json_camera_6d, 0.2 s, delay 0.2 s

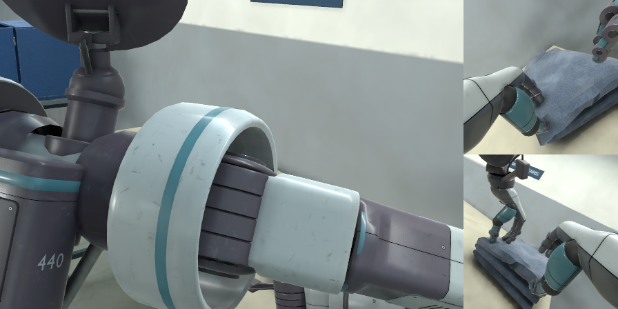R 207 268 1113, 29 53 79, 38 -83 41, 66, tips 21 15 153, 30 101 154, 6 101 155. L 151 240 1285, 9 92 39, -86 27 -44, 41, tips 21 -28 154, 30 -90 155, 6 -88 155. Base. Camera 733, 3 -95 -32
{"right": {"position": [0.207, 0.268, 1.113], "rotation": [-0.875, -0.182, 0.448, 0.384, -0.825, 0.414], "gripper": 0.066, "thumb": [0.021, 0.015, 0.153], "index": [0.030, 0.101, 0.154], "middle": [0.006, 0.101, 0.155]}, "left": {"position": [0.151, 0.240, 1.285], "rotation": [0.511, 0.291, -0.809, -0.855, 0.268, -0.444], "gripper": 0.041, "thumb": [0.021, -0.028, 0.154], "index": [0.030, -0.090, 0.155], "middle": [0.006, -0.088, 0.155]}, "base": [0.000, 0.000, 0.000]}

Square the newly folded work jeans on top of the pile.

{"right": {"position": [0.223, 0.245, 1.112], "rotation": [-0.867, -0.186, 0.462, 0.428, -0.751, 0.503], "gripper": 0.098, "thumb": [0.021, -0.003, 0.153], "index": [0.030, 0.118, 0.154], "middle": [0.006, 0.118, 0.155]}, "left": {"position": [0.151, 0.219, 1.279], "rotation": [0.511, 0.290, -0.809, -0.855, 0.268, -0.444], "gripper": 0.119, "thumb": [0.021, 0.013, 0.152], "index": [0.030, -0.130, 0.153], "middle": [0.006, -0.130, 0.154]}, "base": [0.000, 0.000, 0.000]}
